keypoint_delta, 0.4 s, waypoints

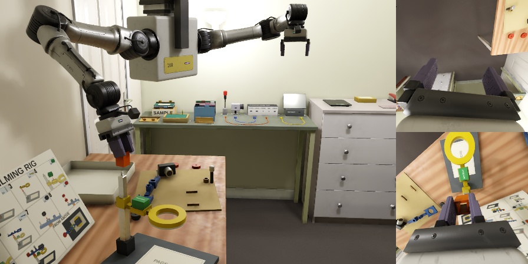R -219 339 970, 31 94 -17, -45 -1 -89, 28. L 429 99 1591, -1 100 -8, -93 2 37, 94. Base. Camera 691, 0 28 96, 100 0 0

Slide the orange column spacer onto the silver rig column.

R496504494497499493504499507 L501500499 B500500500
